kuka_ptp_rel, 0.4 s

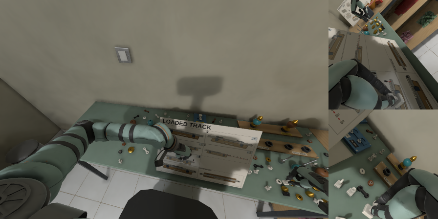R joints 24 115 -69 128 7 -17 103, 311 -445 133, 0 0 -100, 100 8 0, 0, tips 13 34 104, 14 44 106, 5 38 53. L joints 53 38 -66 124 72 -71 31, 315 -20 134, 0 -1 -100, -19 98 -1, 0, tips 13 -34 104, 14 -45 105, 5 -38 53. Torso joints 295. Base. Head 11 41. Camera 113 14 646, 69 15 -71, 20 -98 -2

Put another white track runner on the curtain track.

R: PTP_REL {A1 0.00, A2 -0.06, A3 -0.05, A4 -0.19, A5 -0.15, A6 0.20, A7 0.03}
L: PTP_REL {A1 0.08, A2 -0.15, A3 -0.04, A4 -0.13, A5 0.02, A6 -0.07, A7 0.06}
L: GRIP(0.2)
L: SET_thumb({thumb_x 1.0, thumb_y 0.0, thumb_z -0.2})
SET_base({forward 0.1, left 129.5, turn_left 0.18})
